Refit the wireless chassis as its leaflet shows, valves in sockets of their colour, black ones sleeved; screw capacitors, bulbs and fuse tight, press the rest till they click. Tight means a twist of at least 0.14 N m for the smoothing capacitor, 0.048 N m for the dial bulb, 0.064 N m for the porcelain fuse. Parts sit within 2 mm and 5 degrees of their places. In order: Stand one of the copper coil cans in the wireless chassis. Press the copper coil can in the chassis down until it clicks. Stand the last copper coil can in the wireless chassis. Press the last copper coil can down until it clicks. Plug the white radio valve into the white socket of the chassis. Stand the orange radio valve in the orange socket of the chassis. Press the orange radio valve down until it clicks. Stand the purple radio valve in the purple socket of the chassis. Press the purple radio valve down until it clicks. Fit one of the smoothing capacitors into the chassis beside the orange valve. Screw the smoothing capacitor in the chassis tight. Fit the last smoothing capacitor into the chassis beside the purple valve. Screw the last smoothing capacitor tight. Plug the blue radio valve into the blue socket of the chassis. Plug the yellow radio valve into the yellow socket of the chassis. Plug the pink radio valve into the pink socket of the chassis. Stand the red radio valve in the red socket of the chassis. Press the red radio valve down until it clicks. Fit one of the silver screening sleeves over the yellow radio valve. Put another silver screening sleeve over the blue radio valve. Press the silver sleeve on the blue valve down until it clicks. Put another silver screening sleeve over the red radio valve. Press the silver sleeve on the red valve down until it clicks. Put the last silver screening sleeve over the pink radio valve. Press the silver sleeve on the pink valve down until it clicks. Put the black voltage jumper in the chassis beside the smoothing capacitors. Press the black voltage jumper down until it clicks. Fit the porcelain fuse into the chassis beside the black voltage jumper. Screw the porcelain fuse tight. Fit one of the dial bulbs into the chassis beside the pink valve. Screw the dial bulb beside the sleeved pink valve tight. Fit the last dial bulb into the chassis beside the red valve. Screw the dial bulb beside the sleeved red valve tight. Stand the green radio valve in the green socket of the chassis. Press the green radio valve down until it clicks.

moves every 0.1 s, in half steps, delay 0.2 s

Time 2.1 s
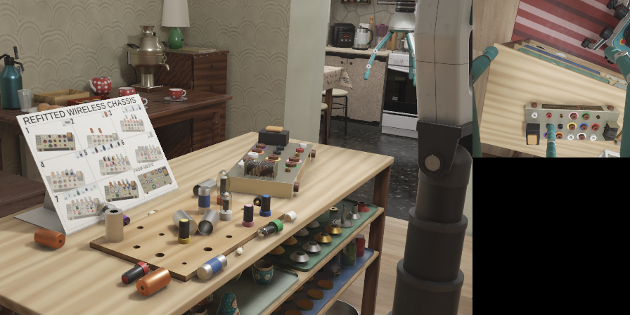C516 R630557692500600500433500426175t500404700i583548700m417548700e708497646

R500500497
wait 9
R501504496
R501512496e503506497
R501526496e503516497
R500540497e500524497
R500554497e503532497
R500558497e500532497
R500556497e503538497
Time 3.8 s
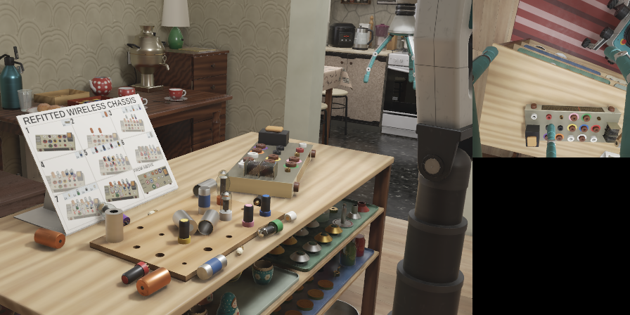C516 R630561692500600500433500426175t500404700i583548700m417548700e708501645

R500550497e500534497
R500550497e500540497
R500556497e500542497
R500558497e500546497
R500562497e500546497
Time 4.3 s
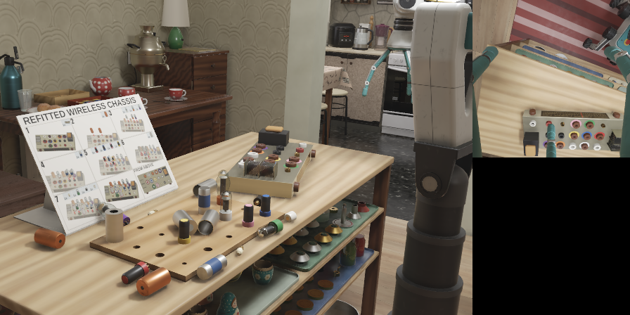C516 R630572692500600500433500426175t500404700i583548700m417548700e708509645

R500560497e500544497
R500558497e500542497
R498554496e498536496
R498558496e497536497
R500558497e497536497
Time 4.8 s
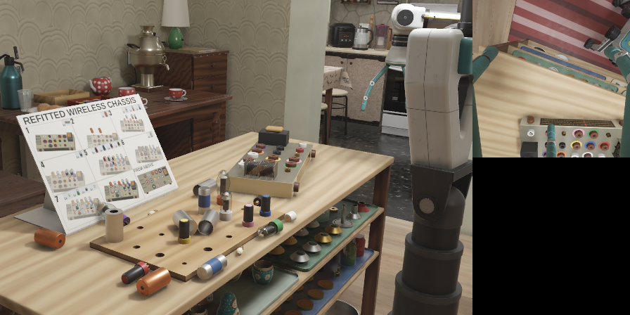C516 R630584692500600500433500426175t500404700i583548700m417548700e708518645

R500556497e497534497
R500550497e498530496
R501546496500500500500e497526494
R501552496e497524494
R501550496e495522493
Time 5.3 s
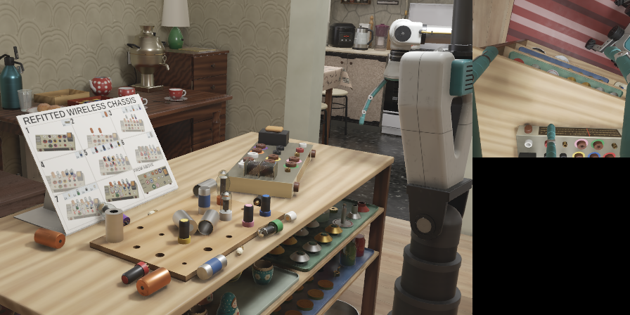C516 R629595692500600500433500426175t500404700i583548700m417548700e708524644

R500544497e497520492
R500534497e495516490
R500522497e497506492
hold
hold
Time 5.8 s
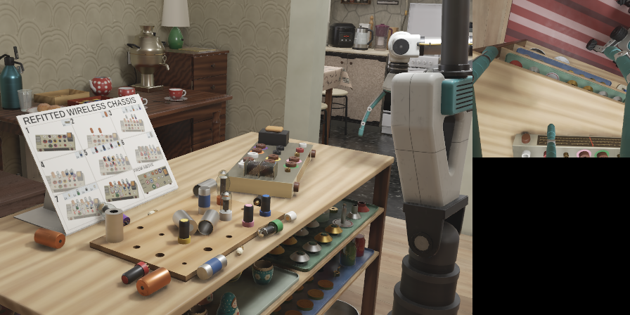C516 R630603692500600500433500426175t500404700i583548700m417548700e707528643

R501502496
hold
hold
B500502500
B498508500
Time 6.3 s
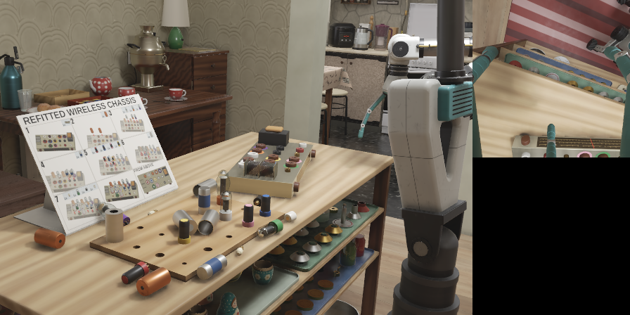C516 R629605692500600500433500426175t500404700i583548700m417548700e707528642

B496517500
B495528500
B493538500
B491547500
B490553500
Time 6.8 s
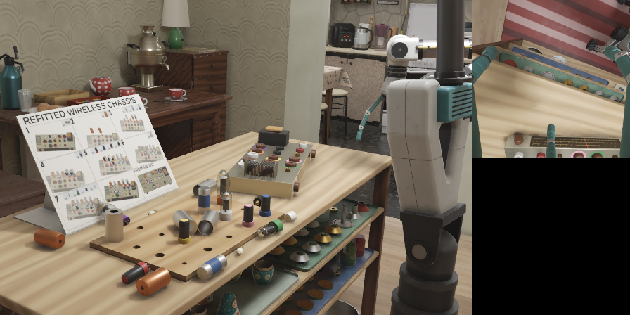C516 R624605683500600499433499426175t500404700i583548700m417548700e701528633

B489559500
B488563500
B487567500
B487569500
B486570500
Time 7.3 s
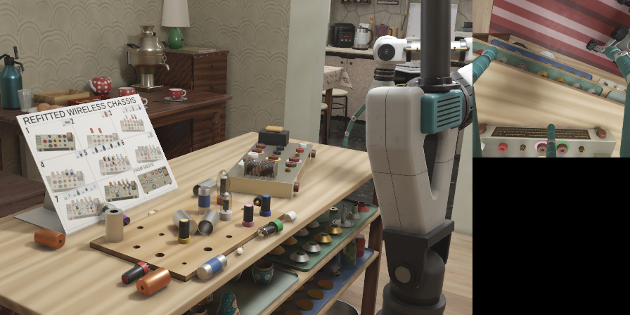C516 R607604655500600500433500426175t500404700i583548700m417548700e685528606

B487568500
B487565500
B488561500
B489556500
B491549500
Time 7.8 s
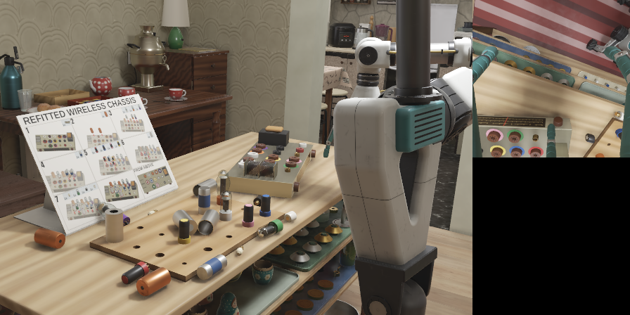C516 R589604624500600500433500426175t500404700i583548700m417548700e666528575

B492542500
B494533500
B496523500
B498512500
hold
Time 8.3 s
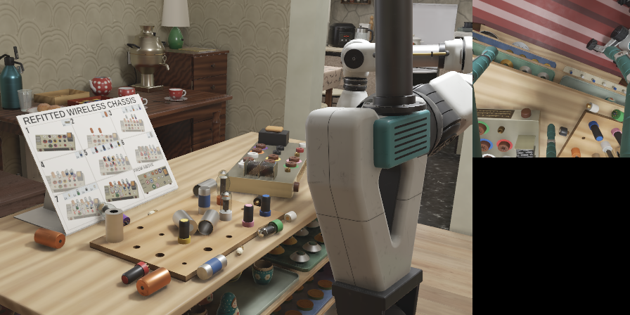C516 R578604606500600500433500426175t500404700i583548700m417548700e656528557

hold
hold
hold
hold
R498478493
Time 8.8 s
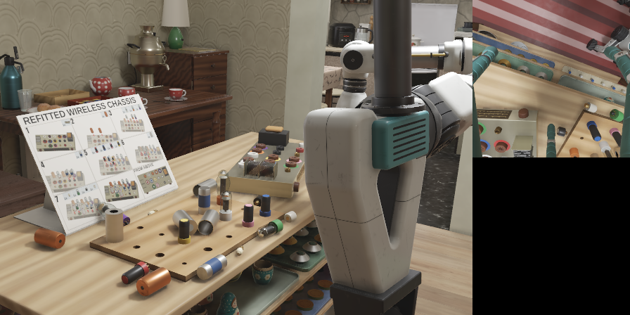C516 R578605607500600499433500426175t500404700i583548700m417548700e655528556

R498454496
R500420497
R498394496
R498382496
R501384496e488502513
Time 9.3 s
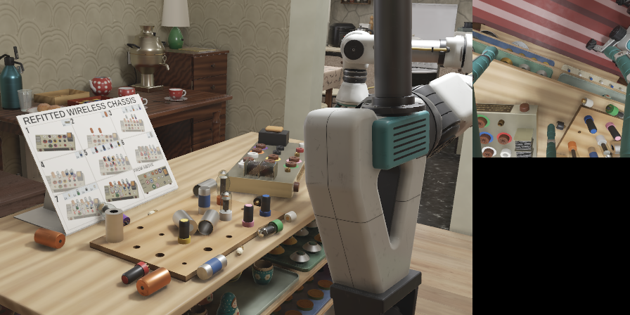C516 R578595606500600500433500426175t500404700i583548700m417548700e655528556

R501402496e488484508
R501426496e489468501
R498454496e491470498
R500478497
hold
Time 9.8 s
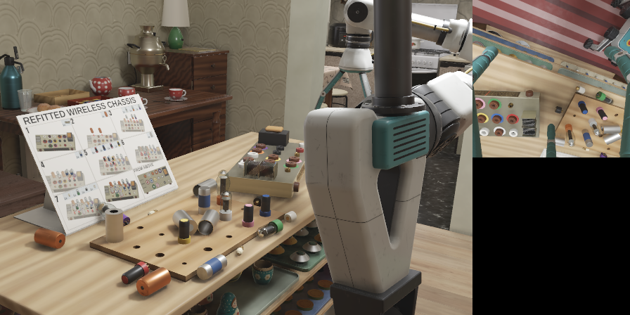C516 R578576606500600500433500426175t500404700i583548700m417548700e653524557

hold
hold
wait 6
R496504496500500503500
R487510496499502504500
R476516500499502507500
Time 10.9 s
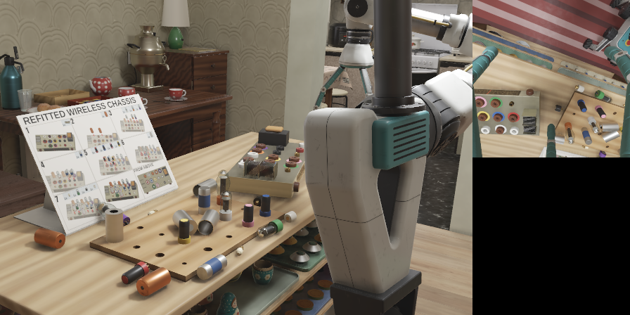C516 R578575606500600500433500426175t500404700i583548700m417548700e653523557

R463524502498504511500
R451530504498504517500
R439538502497506521500
R424542501497506524500
R411548500496508529500
